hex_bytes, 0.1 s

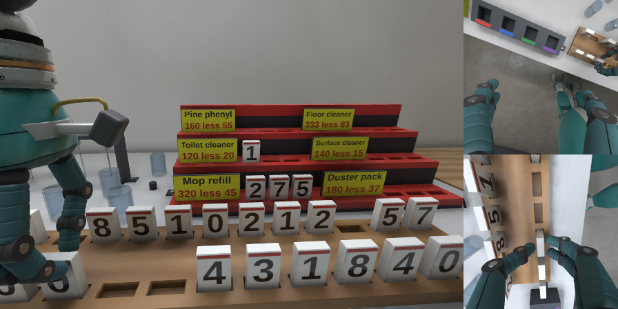R -167 147 158, 1 100 -4, 6 -4 -100, 17, tips 0 -17 145, 12 16 146, -12 17 147. L -390 -79 29, 0 100 0, 93 0 36, 126, tips 0 75 145, 12 -74 147, -12 -74 147. Base. Head -21 18. Camera 215, 0 31 95, 100 0 0

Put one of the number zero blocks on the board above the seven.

80080581A800800800F168008178008007E58008007E3800800800800800800800000800800800800800800800800800800800800800800
